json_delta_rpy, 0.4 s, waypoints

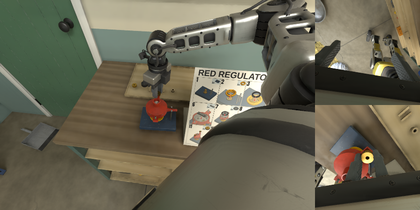R 411 -317 920, 0 0 -100, 24 -97 0, 24. L 292 278 1247, 0 0 -100, 0 -100 0, 110. Base. Head -41 51. Camera 98 -50 1343, 48 -41 -77, -65 -76 0

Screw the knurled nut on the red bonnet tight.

{"right": {"position": {"x": -0.3, "y": 0.3, "z": 0.2}, "rotation": {"roll": 0.0, "pitch": -0.1, "yaw": -8.3}, "grip": 0.00}}
